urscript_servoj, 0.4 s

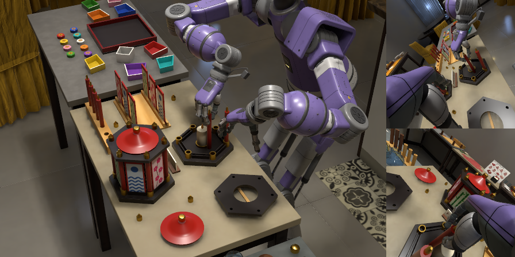R joints 106 14 -95 121 42 -87 89, 399 96 113, 0 0 -100, 94 35 0, 13, tips 15 32 124, 24 62 125, 6 59 125, -10 40 66. L joints 50 67 2 100 103 -99 -48, 415 364 223, 1 0 -100, -36 93 0, 96, tips 15 12 123, 21 -106 124, 4 -106 125, -13 -107 122. Torso joints 446. Base. Camera 1036 1502 1270, -30 -73 -61, -92 39 -2
servoj([1.8486, 0.2376, -1.6597, 2.1085, 0.7383, -1.5139, 1.5497]) # right
rq_move(220) # right
set_thumb([0.015, 0.032, 0.124]) # right
set_index([0.024, 0.062, 0.125]) # right
set_middle([0.006, 0.059, 0.125]) # right
set_ring([-0.010, 0.040, 0.066]) # right
servoj([0.8787, 1.1700, 0.0402, 1.7384, 1.8061, -1.7264, -0.8464]) # left
rq_move(0) # left
set_thumb([0.015, 0.012, 0.123]) # left
set_index([0.021, -0.106, 0.124]) # left
set_middle([0.004, -0.106, 0.125]) # left
set_ring([-0.013, -0.107, 0.122]) # left
set_torso([0.446])
set_base([0.000, 0.000, 0.0000])

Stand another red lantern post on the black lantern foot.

rq_move(255) # right
set_thumb([0.015, 0.034, 0.124]) # right
set_index([0.024, 0.055, 0.125]) # right
set_middle([0.006, 0.056, 0.125]) # right
set_ring([-0.010, 0.040, 0.065]) # right
set_base([0.000, 0.000, -0.0001])
